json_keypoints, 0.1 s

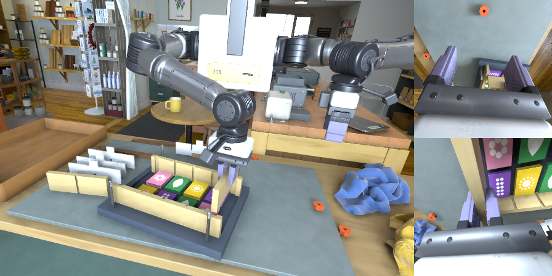R 571 58 140, 0 0 -100, -17 -98 0, 13. L 460 300 250, 0 0 -100, 98 -17 0, 77. Base. Camera 1085 98 454, -91 -17 -39, -21 98 6
{"right": {"points": [571.7, 57.7, 259.5, 574.1, 74.2, 139.5, 568.3, 41.3, 139.5]}, "left": {"points": [459.9, 300.1, 370.3, 508.0, 291.6, 250.4, 412.4, 308.4, 250.2]}, "base": [0.0, 0.0, 0.000]}

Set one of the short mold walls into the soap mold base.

{"right": {"points": [572.1, 57.4, 257.5, 574.0, 71.0, 137.5, 569.2, 44.0, 137.5]}, "left": {"points": [460.0, 300.3, 370.4, 508.1, 291.8, 250.6, 412.5, 308.6, 250.3]}, "base": [0.2, 0.0, 0.000]}
